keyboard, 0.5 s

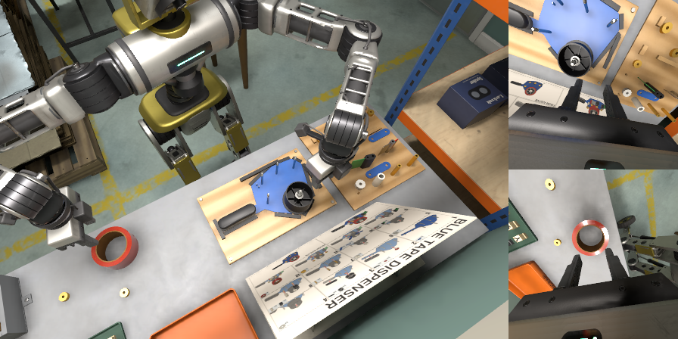R -393 655 187, 0 100 0, -36 0 93, 44. L 148 678 323, -2 100 -1, 80 2 60, 39. Base. Camera 1659, -3 89 46, 100 3 0

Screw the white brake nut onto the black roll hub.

L> d74 r1 w19 q51
